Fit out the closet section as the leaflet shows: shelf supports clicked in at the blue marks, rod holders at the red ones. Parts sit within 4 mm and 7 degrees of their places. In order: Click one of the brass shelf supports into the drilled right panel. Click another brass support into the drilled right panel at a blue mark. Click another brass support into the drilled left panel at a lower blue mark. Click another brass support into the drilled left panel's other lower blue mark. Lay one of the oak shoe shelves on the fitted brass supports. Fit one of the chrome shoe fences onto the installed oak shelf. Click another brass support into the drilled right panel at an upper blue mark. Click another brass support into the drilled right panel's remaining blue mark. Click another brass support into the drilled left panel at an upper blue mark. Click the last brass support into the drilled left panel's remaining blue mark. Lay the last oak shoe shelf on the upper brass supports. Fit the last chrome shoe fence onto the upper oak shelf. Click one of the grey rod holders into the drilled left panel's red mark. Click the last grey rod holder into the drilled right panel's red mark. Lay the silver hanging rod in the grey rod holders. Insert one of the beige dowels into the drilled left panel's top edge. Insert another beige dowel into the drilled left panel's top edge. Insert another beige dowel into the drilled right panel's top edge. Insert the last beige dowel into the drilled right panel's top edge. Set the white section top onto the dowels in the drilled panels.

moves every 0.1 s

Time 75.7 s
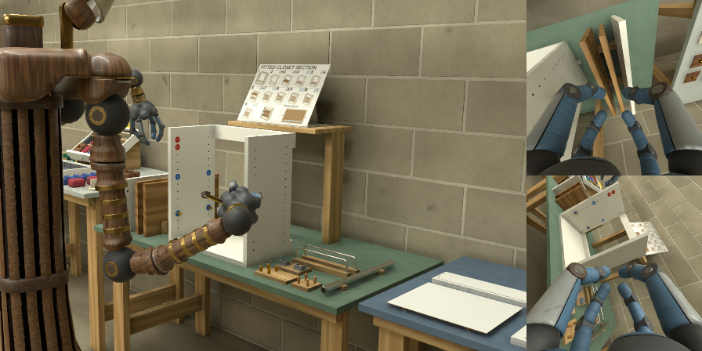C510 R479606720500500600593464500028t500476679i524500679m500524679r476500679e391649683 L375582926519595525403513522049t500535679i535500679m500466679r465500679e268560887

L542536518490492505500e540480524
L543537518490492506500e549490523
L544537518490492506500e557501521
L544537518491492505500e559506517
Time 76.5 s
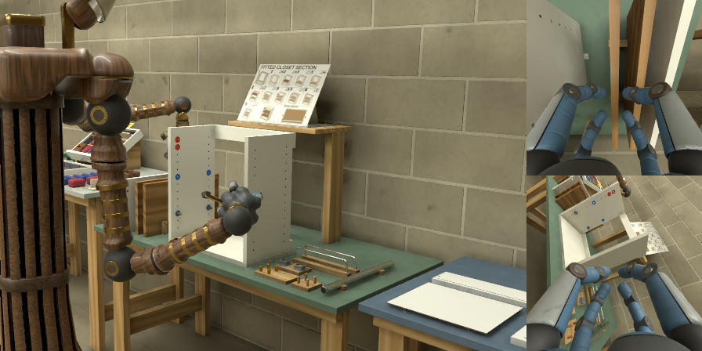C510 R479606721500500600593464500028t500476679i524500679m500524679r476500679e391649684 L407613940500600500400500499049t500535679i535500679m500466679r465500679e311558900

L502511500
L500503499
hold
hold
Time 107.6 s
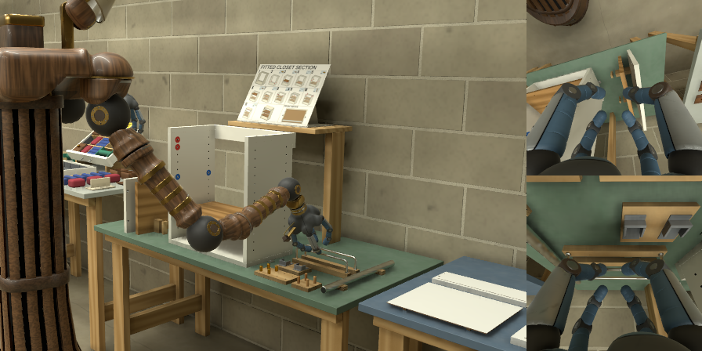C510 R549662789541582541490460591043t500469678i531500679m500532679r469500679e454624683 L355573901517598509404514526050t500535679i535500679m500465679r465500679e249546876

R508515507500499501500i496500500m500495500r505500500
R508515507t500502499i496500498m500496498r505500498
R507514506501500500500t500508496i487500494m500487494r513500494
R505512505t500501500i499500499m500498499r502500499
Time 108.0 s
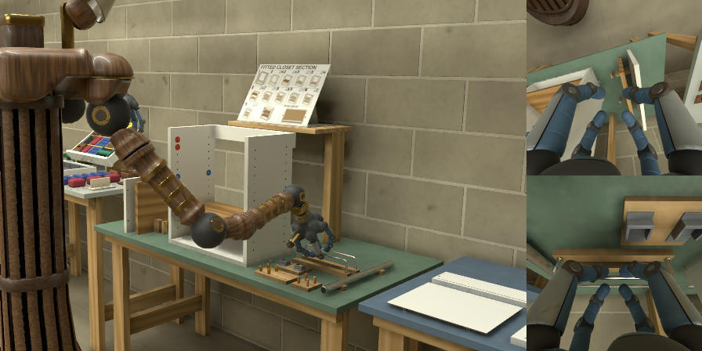C510 R553669793539582541490460591030t500474677i524500676m500524676r477500677e456622686 L355574901517598509404514526050t500535679i535500679m500465679r465500679e249546876

R503506503t500504498i494500497m500493497r507500497
Rt500508496i489500494m500488494r512500494
Rt500510495i486500493m500486493r514500492
Rt500505498i491501496m500492496r509500496
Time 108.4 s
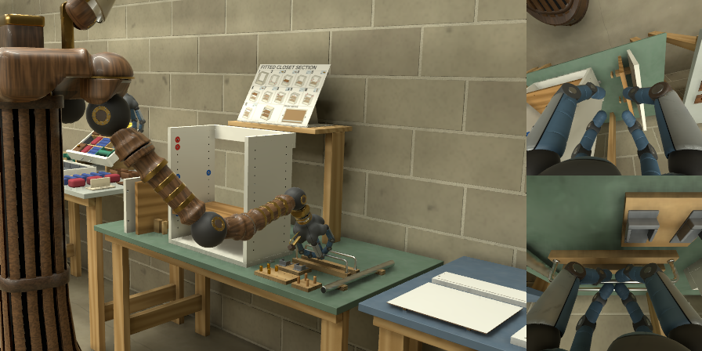C510 R554671794540582541490459591012t500482674i516498672m499514672r486501672e456622687 L355574901517598509404514526050t500535679i535500679m500465679r465500679e249546876

Rt500498502i501502502m501503503r498499502
Rt500496502i504503503m502505503r496498502
Rr497498502
Rt500499501i501501501m501501501r499499501
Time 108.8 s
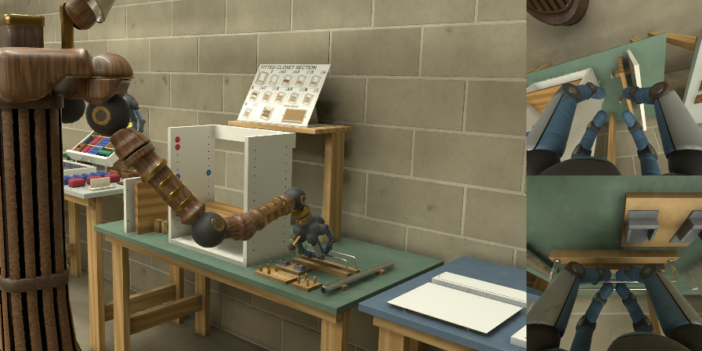C510 R554671793540582541490459591019t500479676i518500675m500518675r483501674e456622687 L355574901517598509404514526050t500535679i535500679m500465679r465500679e249546876

hold
Rm500500501
hold
hold
Ri500501500
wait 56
Rt500501500i499500500m500498499r502500500
Rt500502500i498500500m500497499
Ri497500499r503499499
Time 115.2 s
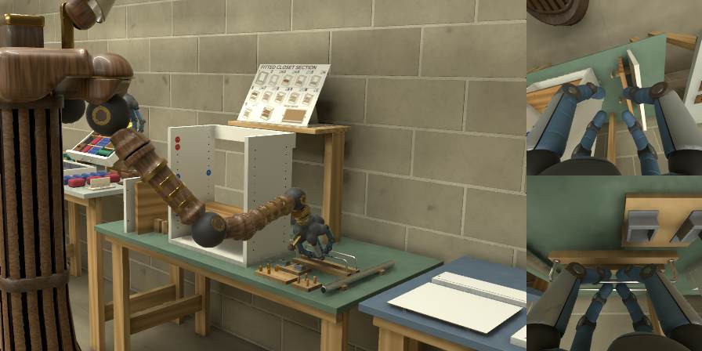C510 R554671794540582541490459591019t500479676i518499675m500518676r483501675e456622687 L355574901517598509404514526050t500535679i535500679m500465679r465500679e249546876

Rm500497499
Rt500502500i497501499r503499499
Rt500502499
Rt500502499i496501498m501496498r504500498
Rt500503499i495501498r505500498
Rt500503499i494501498m501495498r506499498
Rr505499498
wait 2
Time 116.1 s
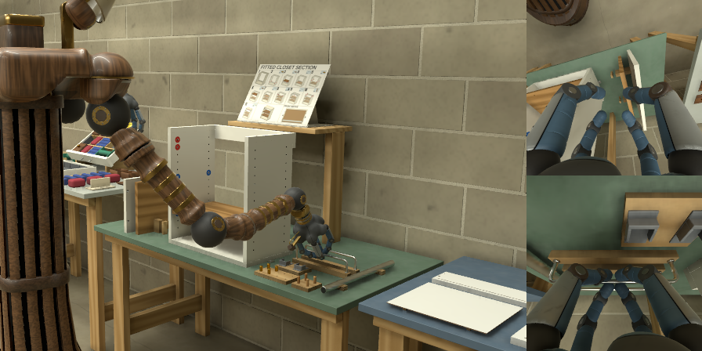C510 R554671794540582541490459591014t500482676i516499676m500515675r485501676e456622687 L355574901517598509404514526050t500535679i535500679m500465679r465500679e249546876

R500491499
R500482499i495502497r505498497
R500478498
R498477497
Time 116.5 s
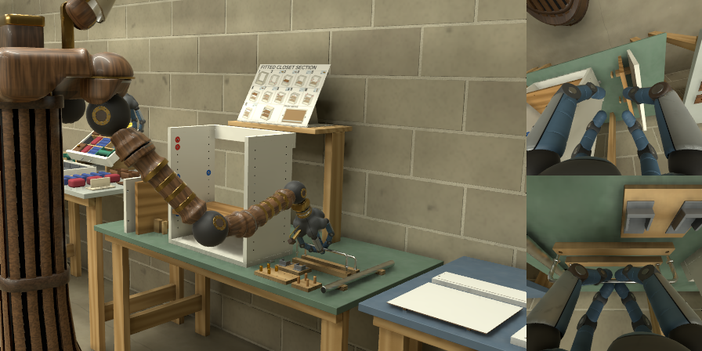C510 R554664793540582541490459591014t500482677i516499676m499515675r486501675e457621687 L355574901517598509404514526050t500535679i535500679m500465679r465500679e249546876

R492474492500499500500
R484473483500498500500
R471477471499497501500t500503498
R461483461499496501500e475518473
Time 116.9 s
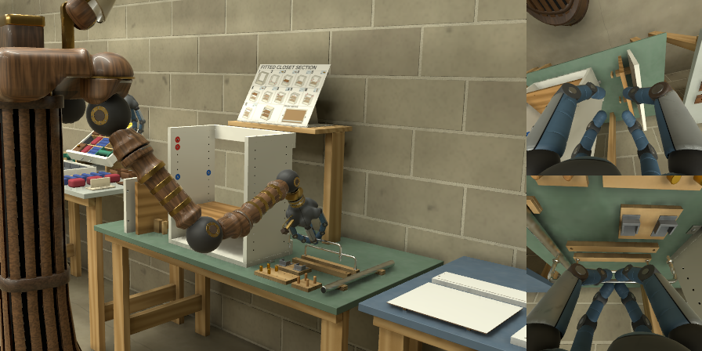C510 R544653784538582542487460591014t500482676i516499676m499515675r486501675e453624681 L355574901517598509404514526050t500535679i535500679m500465679r465500679e249546876

R455487459499496501500
R451489462498496502500
R446488473498496502500i495503497m502496498
R443486484499497502500
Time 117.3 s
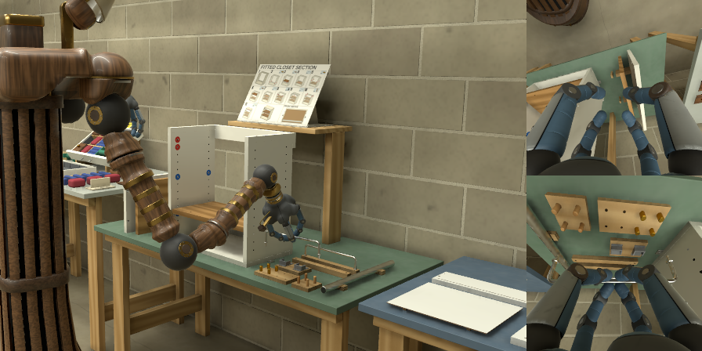C510 R521647770536583543482461590014t500482676i516499676m499515675r486501675e435635672 L355573901517598509404514526050t500535679i535500679m500465679r465500679e249546876

R442485495499498502500r504498498e469516504
R441484505e476512508
R442484514499500502500
R443484520
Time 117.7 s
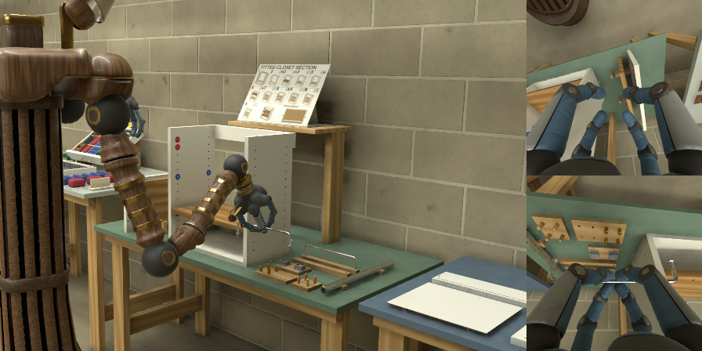C510 R496640774534584543482461590014t500482676i516499675m499515675r485501676e421642676 L355574901517598509404514526050t500535679i535500679m500465679r465500679e249546876

R445484526
R447484530500501501500
R449485535501502501500r504497498
R452486538502501500500m503496498e516494519
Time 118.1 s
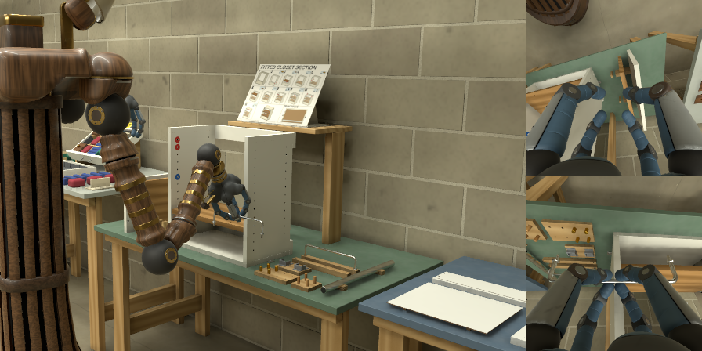C510 R473633789535584543484460590014t500482676i516499675m499515675r485501676e420643684 L355574901517598509404514526050t500535679i535500679m500465679r465500679e249546876

R457487539502501499500
R462488540502501500500r505497497
R466489541502501500500
R469490541502501499500
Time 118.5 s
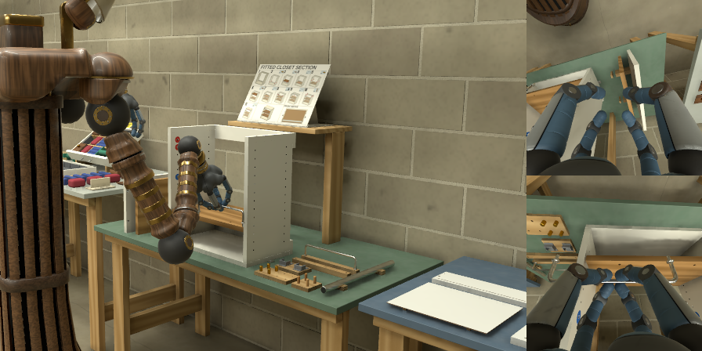C510 R457628808537582543486459590014t500482676i516499675m500515675r486501675e430639696 L355574901517598509404514526050t500535679i535500679m500465679r465500679e249546876

R471492542502501499500
R475493545502502499500e519482539
R478495547e517480542
R486499550501501500500e514479543
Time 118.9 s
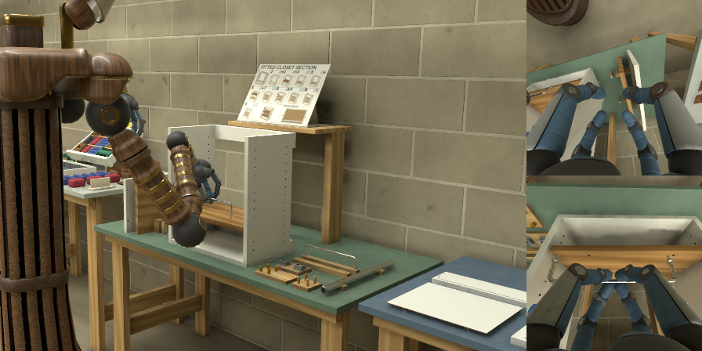C510 R446626829539582543489458590014t500482676i517499675m500515675r486501675e439630715 L355574901517598509404514526050t500535679i535500679m500465679r465500679e249546876

R493504548500501500500
R498508535499500500500
R501509519500500500500
R502506506
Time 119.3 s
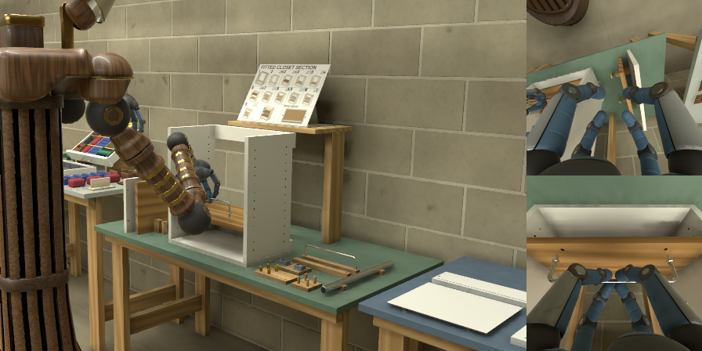C510 R445630844540582540490460591014t500482676i517499675m500515675r486501675e441624728 L355574901517598509404514526050t500535679i535500679m500465679r465500679e249546876

Rr504497498
R501500498
hold
hold
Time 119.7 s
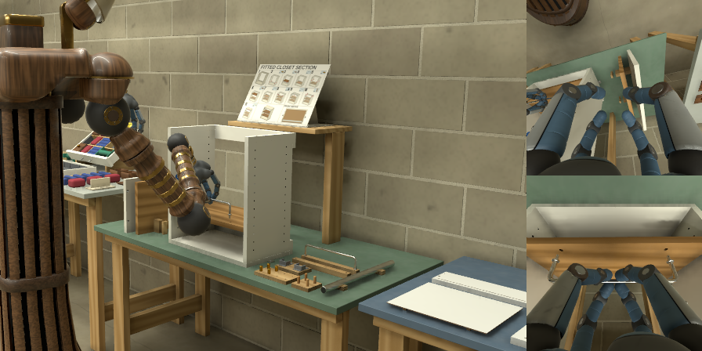C510 R446630844540582541490459591014t500482676i517499675m500515675r485501676e441624727 L355574901517598509404514526050t500535679i535500679m500465679r465500679e249546876

hold
Ri494503497
hold
R500498497
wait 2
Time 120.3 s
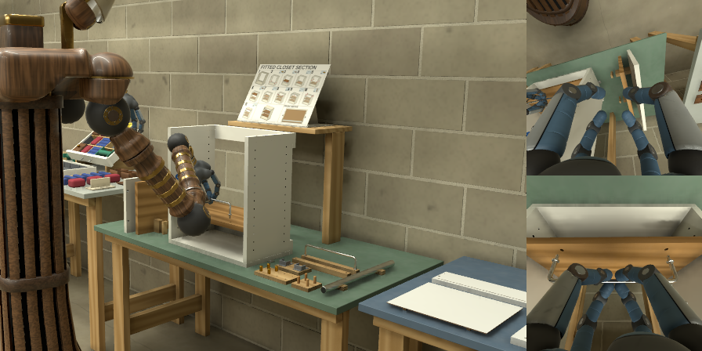C510 R446630843540582541490459591014t500482676i516499676m500515675r485501676e441624727 L355574901517598509404514526050t500535679i535500679m500465679r465500679e249546876

R500500499
R500504499500499499500
R499508499501498499500
R499506498
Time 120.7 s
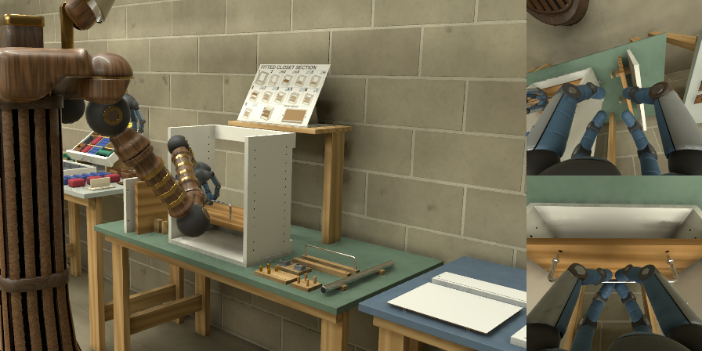C510 R446632844540582542488459590014t500482676i516499676m500515675r485501676e440626725 L355574901517598509404514526050t500535679i535500679m500465679r465500679e249546876

hold
hold
R499499499
hold
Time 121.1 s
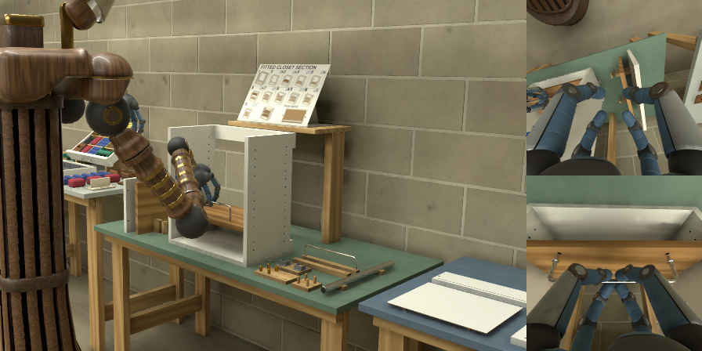C510 R446633844539581543488459590014t500482676i516499676m500515675r485501676e440626725 L355574901517598509404514526050t500535679i535500679m500465679r465500679e249546876

hold
R500500498t500502499
R500502498500500499500
R500504499
R500504499
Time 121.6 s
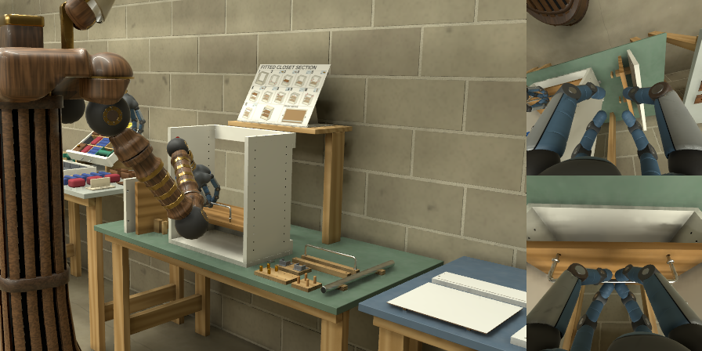C510 R446634844540581542487459590014t500481676i516499676m500515675r485500676e440627724 L355574901517598509404514526050t500535679i535500679m500465679r465500679e249546876

R500504498i494504497m503497498
R499504498
R499504499
R499504499
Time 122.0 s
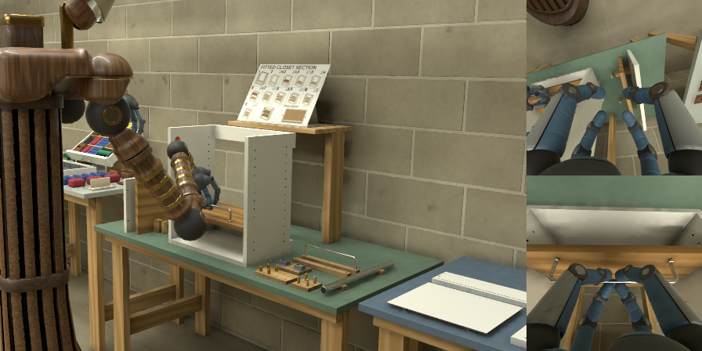C510 R446637844540581542487459590014t500481676i516499676m500515675r485500676e439628724 L355574901517598509404514526050t500535679i535500679m500465679r465500679e249546876

R499503498i494503497
Rr505497497
hold
R500499499
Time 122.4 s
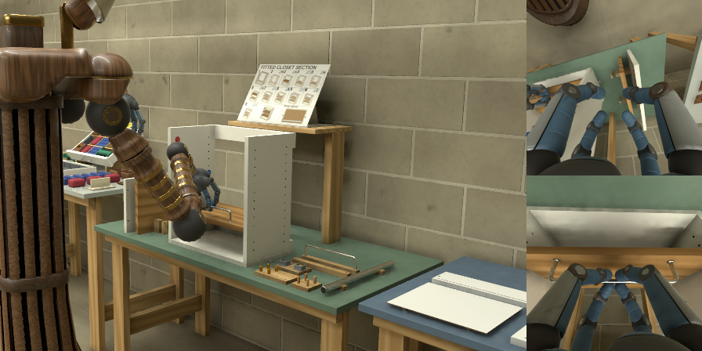C510 R446638843540581542487459590014t500481676i516499676m500515675r486500675e438628723 L355574901517598509404514526050t500535679i535500679m500465679r465500679e249546876

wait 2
Ri496503498m503497499r503497498
Rt500501499i498501499m501499499r501499499
Rt500499500i501500500m500501500r499500500
Rt500498500r499500500
Rt500498500i502500500m500502500r498500500
Rt500497500i503501500m501503500r497499500
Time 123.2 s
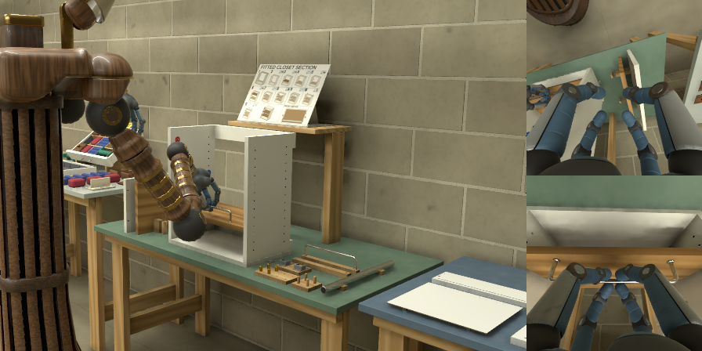C510 R446638844540581542487459590018t500479676i518498676m499517675r484501676e438628723 L355574901517598509404514526050t500535679i535500679m500465679r465500679e249546876

Ri503501500m501503500
Rt500499500r498500500
Rt500499501i503500501m500504501r495500501
Rt500497501i504500502m500505502r494500502
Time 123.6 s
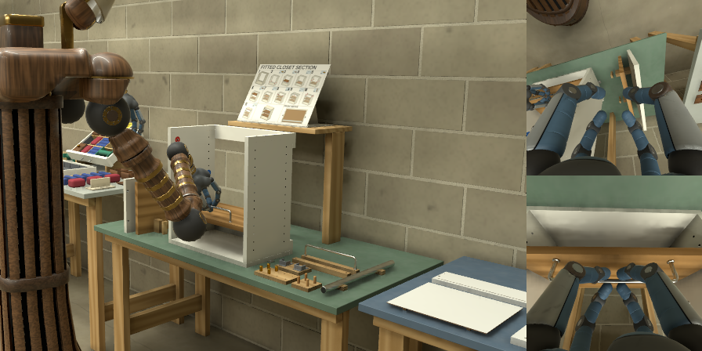C510 R446638844540581542487459590023t500477677i521499676m500520676r480500676e438628723 L355574901517598509404514526050t500535679i535500679m500465679r465500679e249546876

Rt500497502i505501503m500506503r494500503
R499498498t500497501i504501502m500505502r495500502
Rt500498501i503501501
R498495496m500502501
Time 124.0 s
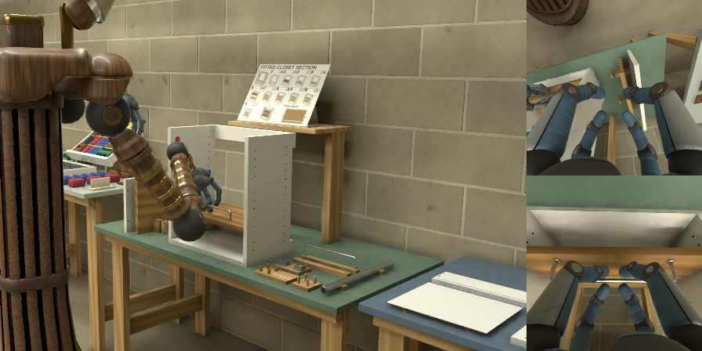C510 R446637843540581542487459590033t500473678i526500678m500526678r474500678e438628723 L355574901517598509404514526050t500535679i535500679m500465679r465500679e249546876

R495490494
R492483489
R491479483499500499500
R500485467499499496500e504503485
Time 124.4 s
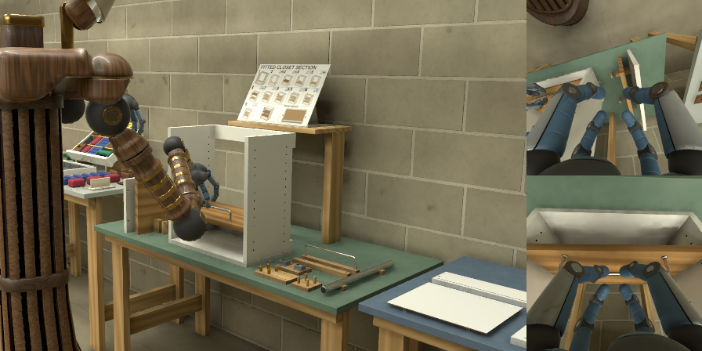C510 R443631839541581542487459590034t500473679i527500679m500527679r473500678e439628723 L355574901517598509404514526050t500535679i535500679m500465679r465500679e249546876

R511494452498498494500
R518502451498498495500
R519508456497499497500
R520511460497499498500
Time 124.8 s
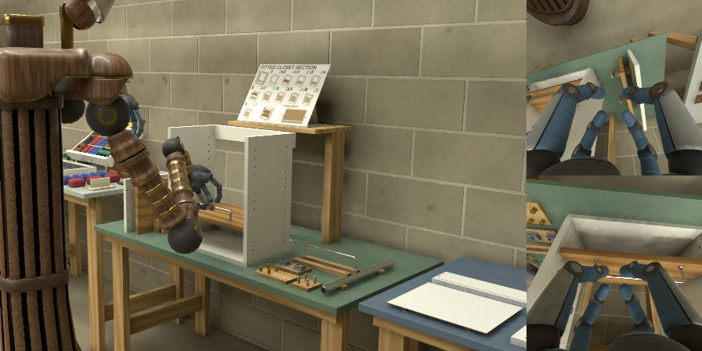C510 R449631819545579542481462591035t500473679i527500679m500527679r473500678e435635706 L355573901517598509405514526050t500535679i535500679m500465679r465500679e249546876

R521514463497499500500e486512464
R522516464497500502500e482512468
R523517465497500504500e473514474
R524519466497500506500
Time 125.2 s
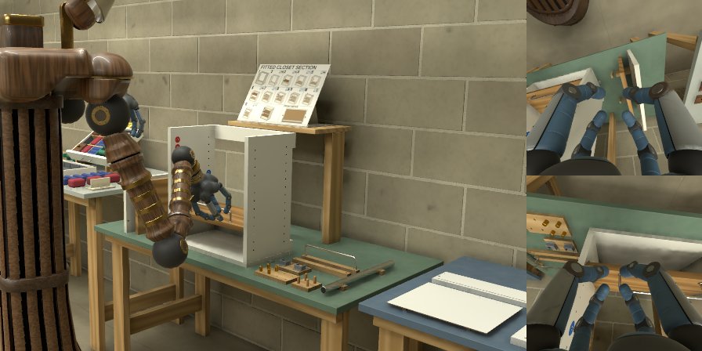C510 R459638803542581540480465592035t500473679i527500679m500527679r473500678e425641691 L355574901517598509405515526050t500535679i535500679m500465679r465500679e249546876

R525520466497500506500
R527523465497500507500
R530526463496500509500
R534527462495501510500
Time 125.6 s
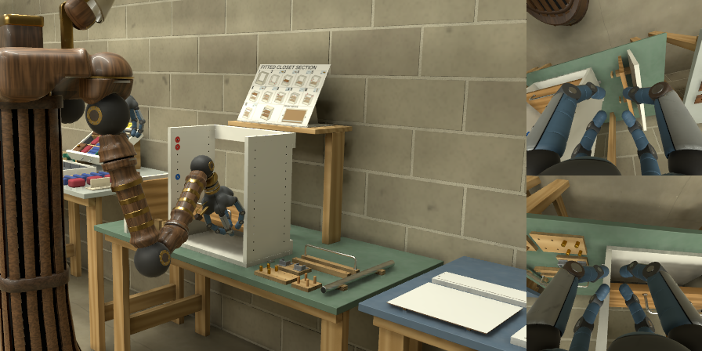C510 R470649788532587537484467593035t500473679i527500679m500527679r473500678e414645682 L355574901517598509405515526050t500535679i535500679m500465679r465500679e249546876

R537527462494501511500e518493484
R541527466491501513500e541484484
R546524472488502514500
R545517483486503512500
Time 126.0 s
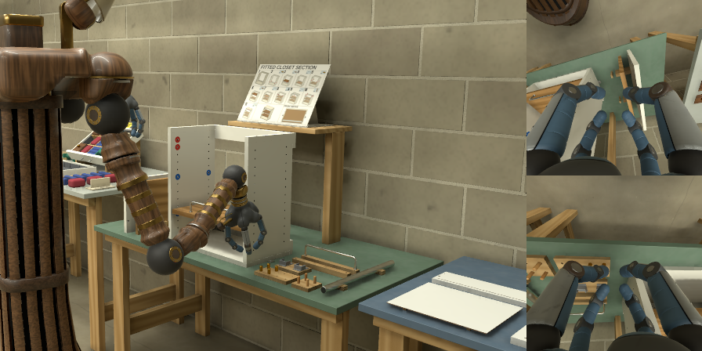C510 R488661773515596524491477597035t500473679i527500679m500527679r473500678e429639676 L355573901517598510404514526050t500535679i535500679m500465679r465500679e249546876

R540510494485503510500
R535505502485503509500
R525506503489503506500
R515510501493502503500
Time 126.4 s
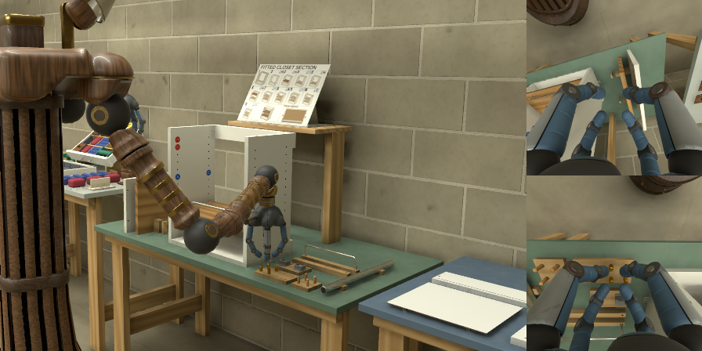C510 R503666772501600503498497600035t500473679i527500679m500527679r473500678e452625683 L355574901517598509404514526050t500535679i535500679m500465679r465500679e249546876

R507509499
R502504498
R500501499500500499500
hold
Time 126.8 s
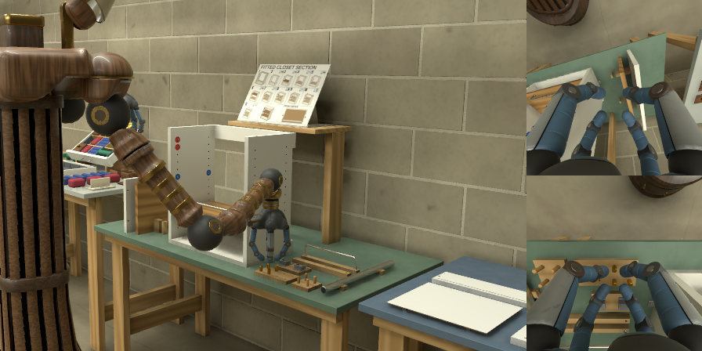C510 R505668772500600500499500600035t500473679i527500679m500527679r473500678e454624685 L355573901517598509404514526050t500535679i535500679m500465679r465500679e249546876

R500500499500500500500
hold
hold
R500499498
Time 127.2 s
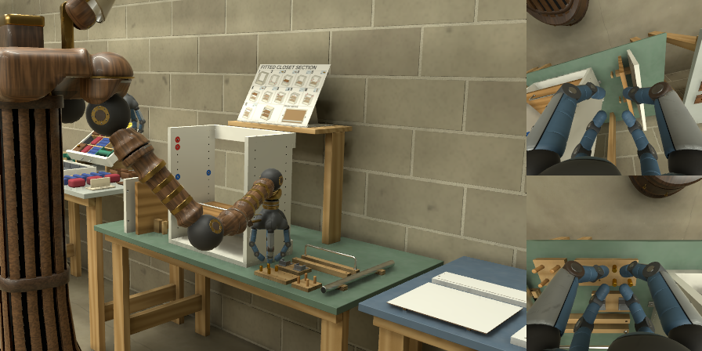C510 R505668772500600500499500600035t500473679i527500679m500527679r473500678e454624685 L355574901517598509404514526050t500535679i535500679m500465679r465500679e249546876

R500499497 B500501500
R501499496 B500502501
R502499496 B499502502
R502499495 B499503502
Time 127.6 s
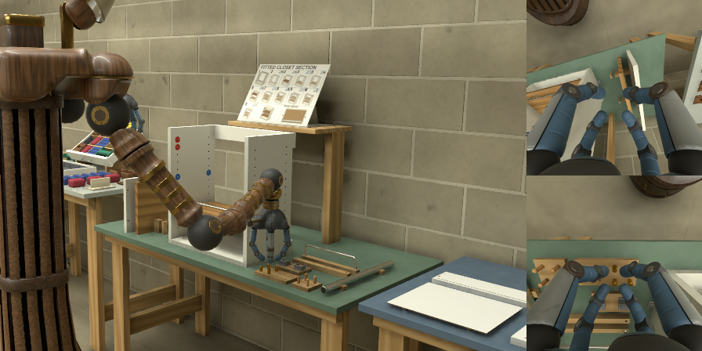C510 R505668772500600500498500600035t500473679i527500679m500527679r473500678e453624685 L353574902517598509404514525050t500535679i535500679m500465679r465500679e248546876

R503499493500501500500 B499504502
R504500492 B500505503
R504500491 B499505503
R504500490500501500500 B499505503
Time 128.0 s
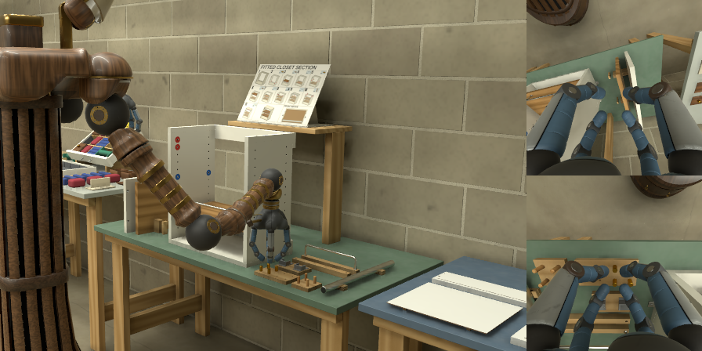C510 R505669772500600499499501600035t500473679i527500679m500527679r473500678e452624686 L351574904517598510404514525050t500535679i535500679m500465679r465500679e245546877

R505499489 B499506504
R506499488 B499507505
R506499488500501500500 B499508505
R506499487 B498509505
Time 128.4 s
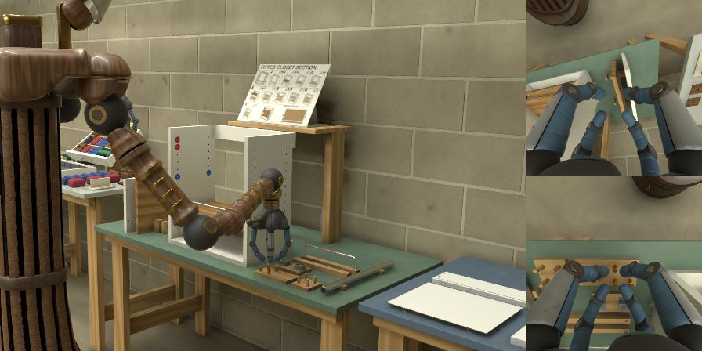C510 R506668772500600500499500600035t500473679i527500679m500527679r473500678e450625688 L347573906517598510404514523050t500535679i535500679m500465679r465500679e241546878

R507500486500501500500e502498491 B498509505
R508500484500502500500 B498509506
R509499483 B498510507
R509499483500501500500 B498511507
